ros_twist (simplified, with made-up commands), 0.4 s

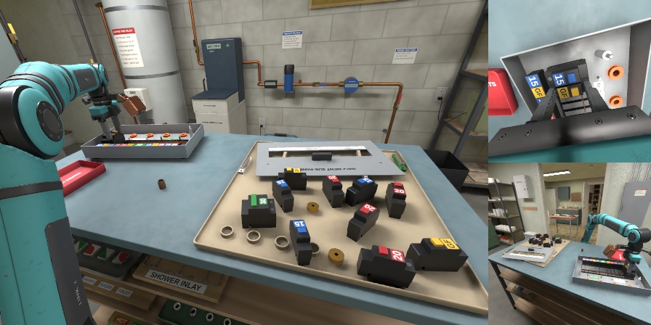R 509 698 957, 0 0 -100, 84 54 0, 53. Base. Camera 191 -280 1268, 66 57 -49, 63 -78 -6

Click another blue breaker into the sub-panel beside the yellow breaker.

twist: {linear: {x: 0.000, y: 0.001, z: 0.015}, angular: {x: 0.00, y: 0.00, z: 0.00}}
gripper: {position: 0.059}
cmd_vel: {linear: {x: 0.000, y: 0.000}, angular: {z: 0.000}}
